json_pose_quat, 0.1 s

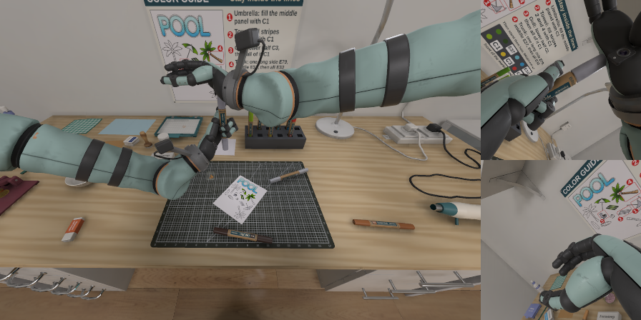R 593 129 337, -15 99 -1, 99 15 1, 32, tips 13 17 104, 20 62 105, 5 62 105. L 586 -7 243, -3 -92 38, -100 3 -1, 0, tips 54 -81 66, 19 -38 48, 4 -37 45. Base. Head 0 23. Camera 277 1 429, 72 0 -69, 0 -100 0
{"right": {"position": [0.593, 0.129, 0.337], "rotation": [0.531, -0.460, -0.541, -0.462], "gripper": 0.032, "thumb": [0.013, 0.017, 0.104], "index": [0.020, 0.062, 0.105], "middle": [0.005, 0.062, 0.105]}, "left": {"position": [0.586, -0.007, 0.243], "rotation": [0.595, 0.384, -0.400, 0.581], "gripper": 0.000, "thumb": [0.054, -0.081, 0.066], "index": [0.019, -0.038, 0.048], "middle": [0.004, -0.037, 0.045]}, "base": [0.000, 0.000, 0.000], "head": [0.001, 0.400]}

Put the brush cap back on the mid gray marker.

{"right": {"position": [0.593, 0.128, 0.332], "rotation": [0.534, -0.457, -0.538, -0.465]}, "left": {"rotation": [0.594, 0.384, -0.403, 0.581], "thumb": [0.054, -0.080, 0.067], "index": [0.019, -0.042, 0.045], "middle": [0.004, -0.042, 0.044]}}
